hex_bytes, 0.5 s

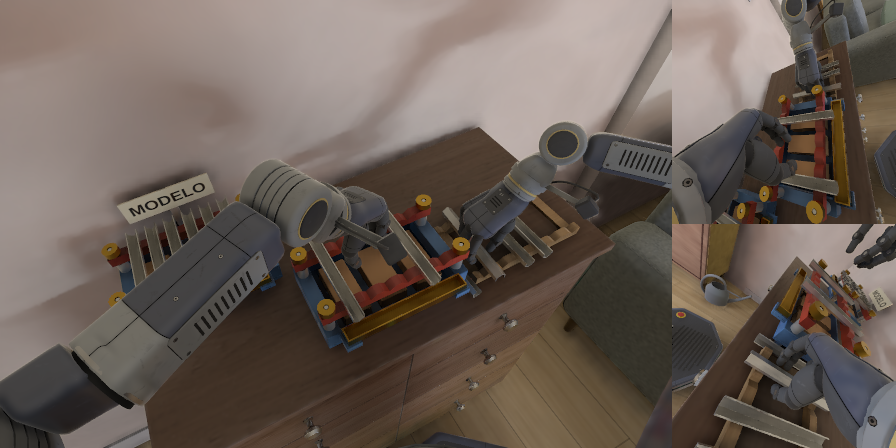R 228 657 447, -1 100 0, -92 -1 -39, 29, tips 15 25 124, 24 69 125, 7 69 125, -10 40 66, -22 39 59. L 7 499 350, 0 100 0, -55 0 -84, 29, tips 15 -25 124, 23 -68 126, 7 -69 125, -10 -40 66, -21 -39 60. Base. Camera 1588, -5 78 62, 100 7 0

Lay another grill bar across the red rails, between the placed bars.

7FE7FD809800800800F9380184380080179E80180079E8018008008008008008007BA72271DA7A82795EB2B800800800800800800800800800800800800800800800800800800
